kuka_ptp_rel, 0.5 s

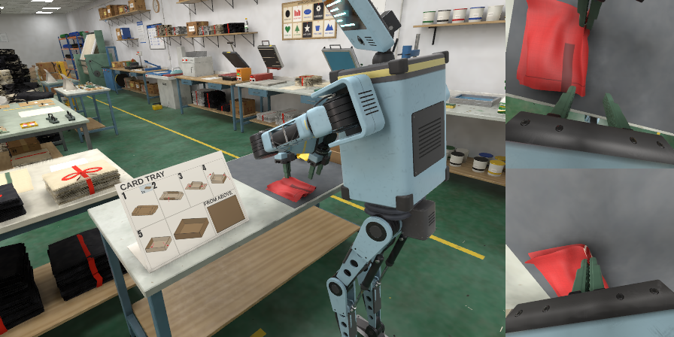R joints 70 0 -79 64 -111 88 60, 432 47 841, -18 6 -98, 2 -100 -7, 3. L joints 74 15 -99 119 46 -94 109, 299 7 875, 25 0 -97, 5 -100 1, 52. Torso joints 505. Base. Camera -513 1046 1474, 71 -58 -40, -65 -76 -5

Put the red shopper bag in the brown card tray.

R: GRIP(0.1)
L: PTP_REL {A1 -1.45, A2 0.33, A3 -1.83, A4 -2.42, A5 -1.97, A6 1.20, A7 -1.21}
L: GRIP(67.6)
